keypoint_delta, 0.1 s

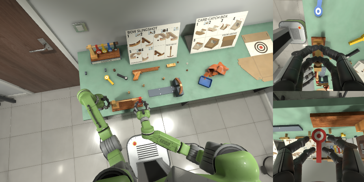R 35 1101 223, -15 56 82, -98 -1 -18, 48, tips 18 -32 146, 18 32 146, -18 17 147, -18 -17 147. L -214 1051 215, 27 96 5, -18 0 98, 0, tips 19 6 146, 18 -7 146, -18 -8 146, -18 4 146. Base. Camera 2052, 0 96 28, 100 0 0

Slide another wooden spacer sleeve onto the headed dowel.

R500500500515500503484500497t500493500i500509500m500519500r500481500 L500500500500500500500500500t500498499i500504499m500503499r500496499 B500500500
